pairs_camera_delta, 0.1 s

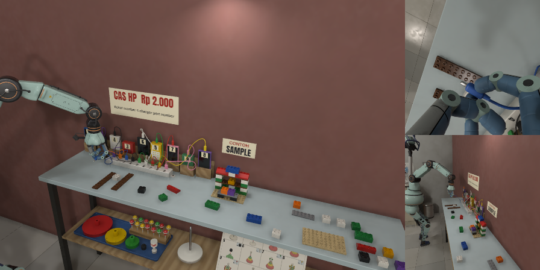R -542 123 1475, -8 94 34, 40 -29 87, 20, tips 0 27 97, 13 4 132, -13 6 132. Base. Camera 829, 4 -92 -39

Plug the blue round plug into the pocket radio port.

position x=+20 y=-32 z=+13 rotation rx=+11.7 ry=+2.1 rz=-3.8 grip=-15 thumb thumb_x=+0 thumb_y=+0 thumb_z=+0 index index_x=-9 index_y=+0 index_z=-5 middle middle_x=+8 middle_y=-1 middle_z=-5 | base forward=+0 left=+0 turn_left=+0.0
